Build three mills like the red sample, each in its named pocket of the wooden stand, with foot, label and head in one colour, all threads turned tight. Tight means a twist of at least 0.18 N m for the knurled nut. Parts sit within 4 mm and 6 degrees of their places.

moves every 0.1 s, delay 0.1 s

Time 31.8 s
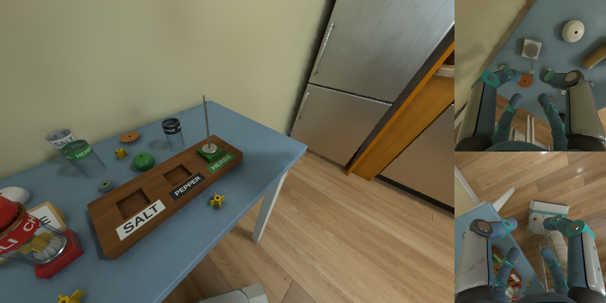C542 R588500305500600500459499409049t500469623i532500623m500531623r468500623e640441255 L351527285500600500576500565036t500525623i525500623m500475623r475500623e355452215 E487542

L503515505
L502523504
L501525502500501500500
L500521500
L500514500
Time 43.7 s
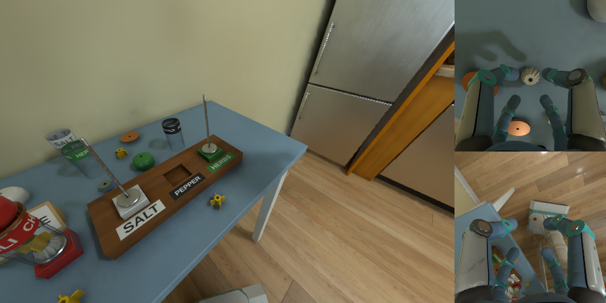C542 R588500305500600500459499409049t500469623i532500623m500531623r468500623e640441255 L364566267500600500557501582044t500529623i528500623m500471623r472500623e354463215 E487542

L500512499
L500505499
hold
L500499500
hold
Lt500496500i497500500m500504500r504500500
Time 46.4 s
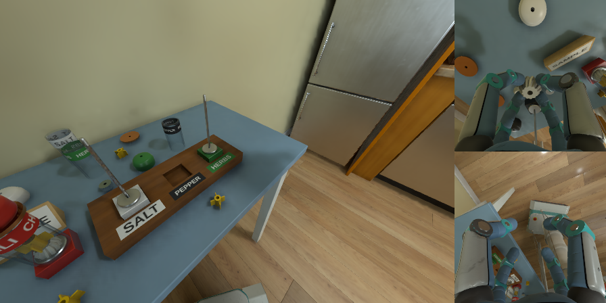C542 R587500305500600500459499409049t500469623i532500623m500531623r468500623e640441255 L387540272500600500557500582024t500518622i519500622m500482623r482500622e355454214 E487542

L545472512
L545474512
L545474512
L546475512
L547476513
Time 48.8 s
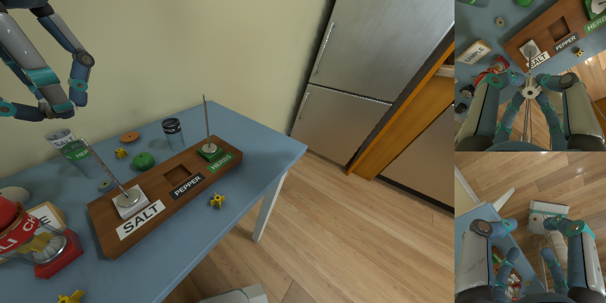C542 R588500305500600499459499409049t500469623i532500623m500531623r468500623e640441255 L453517290500600500558500582024t500518622i519500622m500482623r482500622e384451267 E487542

L500518498
L500517499
L500513499t500492496i490501496r511501495
L500508499i490501496r511501495
Li490501496r511501495
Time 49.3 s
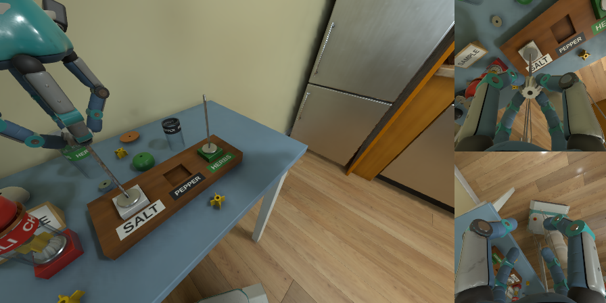C542 R588500305500600499459499409049t500469623i532500623m500531623r468500623e640441255 L453526289500600499558501582023t500518622i519500622m500481623r482500622e385457268 E487542

Li490501496r511501495
Li490501496r511501496
Li490501496r511501496
L500500499i490501496r511501495
L500507499i490501496r511501495
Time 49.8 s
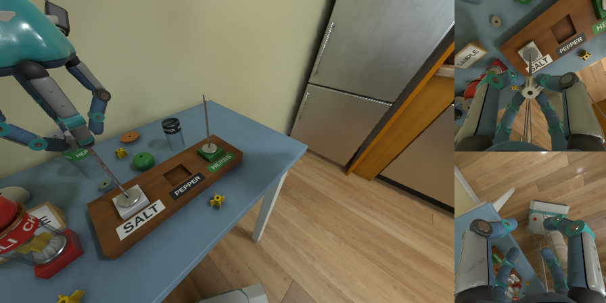C542 R588500305500600500459499409049t500469623i532500623m500531623r468500623e640441255 L452526289500600500558500582023t500518622i519500622m500481623r482500623e385457268 E487542

L500516499i490501496r511501495
L500522500i490501496r511501495
L500526500i490501496r511501495e502514503
L500527499i490501496r511501495e504514503
L500526499i490501496r511501495
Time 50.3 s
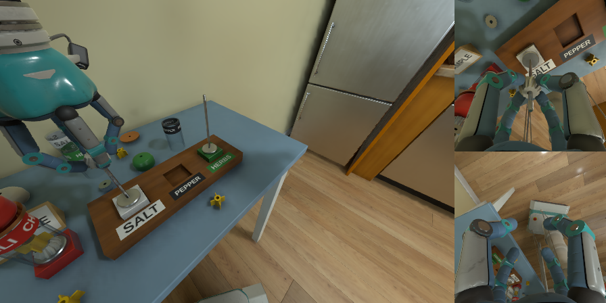C542 R588500305500600500459499409049t500469623i532500623m500531623r468500623e640441255 L452538289500600499558501582023t500518622i519500622m500481623r482500622e385463269 E487542

L500520499i490502496r511501495
L500514499i490502496r511502495
L500506499i490502496r511502495
L500501499i490502496r511502495
Li490502496r511502495
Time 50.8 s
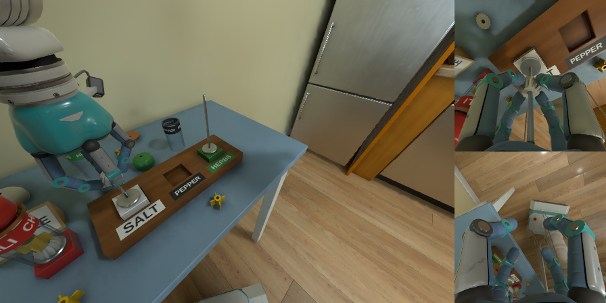C542 R588500305500600500459499409049t500469623i532500623m500531623r468500623e640441255 L452546289500600500558500582023t500518622i519500622m500481623r482500622e386469270 E487542

Li490502496r511502495
Lt500494498i492501497m500509496r508501496
Lt500498499i497500499m500503499r503500499
Lt500501500i501500500m500499500r499500500
L500499500t500502500i502500500m500498500r498500500
Lt500503500i503500500m500497500r497500500
Lt500504500i504500500m500496500r496500500
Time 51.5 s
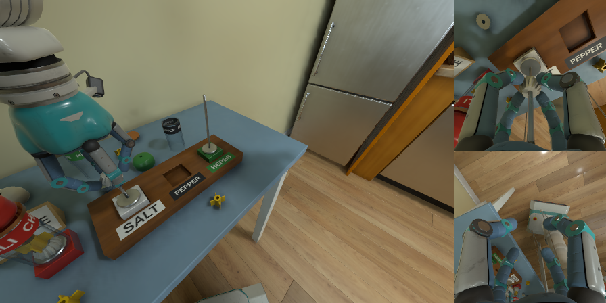C542 R588500305500600499459499409049t500469623i532500623m500531623r468500623e640441255 L452546289500600500558500582027t500520623i520500623m500480623r480500623e386469270 E487542

L500497499t500507500i507500500m500493500r492500500
L500490499
L500480500t500504500m500495500
L501468500500503500500
L501457499500505500500t500501500
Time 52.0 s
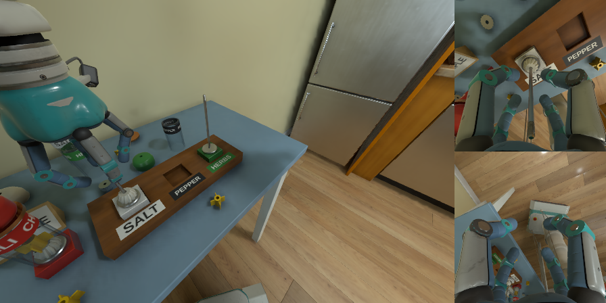C542 R588500305500600499459499409049t500469623i532500623m500531623r468500623e640441255 L452542289500600500557500582041t500527623i527500623m500473623r473500623e386466269 E487542

L499450499500506500500i501500500
L496449498500506500500
L483458495500506500500
L469469492500505500500
L457483489500505500500e469487464
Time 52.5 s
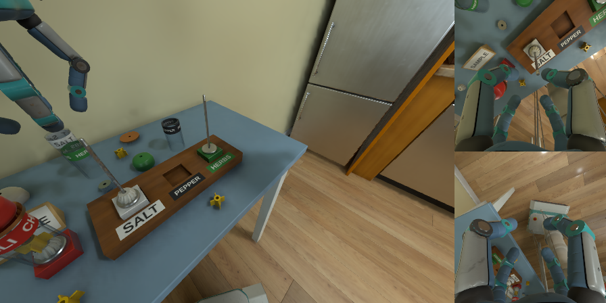C542 R588500305500600499459499409049t500469623i532500623m500531623r468500623e639441255 L449518288500600500566500575043t500528623i528500623m500472623r472500623e381452265 E487542

L451495488500506500500e468493459
L449503487500507500500
L449507487500506500500
L449510487500506501500
L450512487499506501500
